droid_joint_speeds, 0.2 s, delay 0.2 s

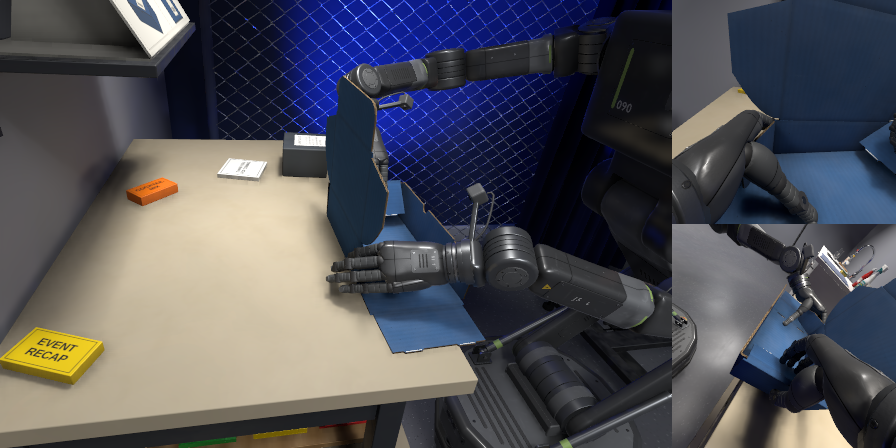R joints 74 32 -75 69 108 -68 -64, 541 -102 856, 0 6 -100, -3 100 6, 45, tips 15 20 125, 21 78 125, 4 81 125, -13 74 122, -27 75 109. L joints 20 12 -15 93 31 -36 34, 594 95 825, 37 -67 -64, -93 -24 -29, 96, tips 23 32 114, 20 -75 126, 4 -106 125, -14 -121 117, -32 -112 97. Torso joints 269. Base. Camera 780 648 1234, -19 -84 -50, -98 18 8

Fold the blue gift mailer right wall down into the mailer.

[0.04, -0.06, -0.12, 0.01, -0.20, 0.00, 0.13, 0.59, 0.000, 0.006, 0.002, 0.000, 0.000, 0.000, 0.000, 0.000, 0.000, 0.000, 0.000, 0.000, 0.000, -0.015, 0.000, 0.00, 0.00, 0.00, 0.00, 0.00, 0.00, 0.00, 0.04, 0.000, 0.000, 0.000, 0.000, 0.000, 0.000, 0.000, 0.000, 0.000, 0.000, 0.000, 0.000, 0.000, 0.000, 0.000, 0.000, 0.000, 0.000, 0.00]
